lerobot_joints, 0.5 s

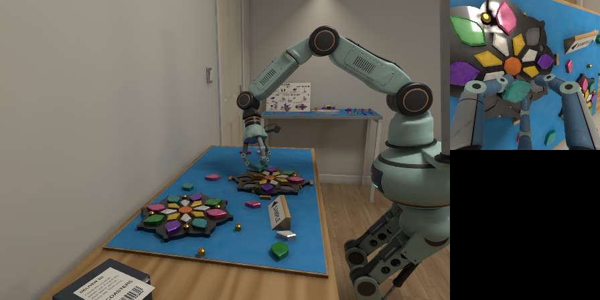R joints -4 42 84 32 63 -72, 493 162 83, -24 47 -85, 57 78 26, 43, tips 0 -31 146, 24 14 146, -26 16 147. Torso joints 260. Base. Camera 359 1228 433, 24 -94 -26, -97 -24 -3
{"j1.pos": -4.4, "j2.pos": 41.8, "j3.pos": 84.3, "j4.pos": 32.1, "j5.pos": 62.9, "j6.pos": -72.3, "grip.pos": 30, "thumb_x.pos": 0.0, "thumb_y.pos": -30.6, "thumb_z.pos": 146.3, "index_x.pos": 23.5, "index_y.pos": 13.6, "index_z.pos": 146.2, "middle_x.pos": -26.1, "middle_y.pos": 15.6, "middle_z.pos": 146.5, "t1.pos": 260.0, "forward.pos": 0.0, "left.pos": 0.0, "turn_left.pos": 0.0}

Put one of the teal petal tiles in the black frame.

{"j1.pos": -17.1, "j2.pos": 40.8, "j3.pos": 89.4, "j4.pos": 21.6, "j5.pos": 67.0, "j6.pos": -87.4, "grip.pos": 27, "thumb_x.pos": 0.0, "thumb_y.pos": -28.1, "thumb_z.pos": 145.6, "index_x.pos": 24.2, "index_y.pos": 14.2, "index_z.pos": 146.2, "middle_x.pos": -24.1, "middle_y.pos": 12.8, "middle_z.pos": 145.6, "t1.pos": 260.0, "forward.pos": 0.0, "left.pos": 0.0, "turn_left.pos": 0.0}
